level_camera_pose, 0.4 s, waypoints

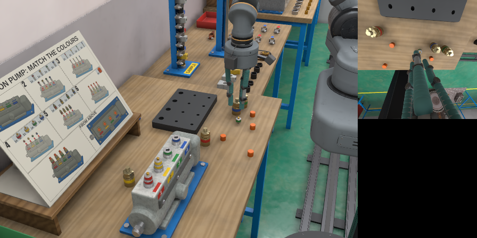R 170 660 1075, 0 100 -1, -41 1 91, 31. Base. Camera 1512, -2 56 83, 100 3 0
R542665519500600499459501591031 B500500500

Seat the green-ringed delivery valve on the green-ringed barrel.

R544666522500600500459500591031
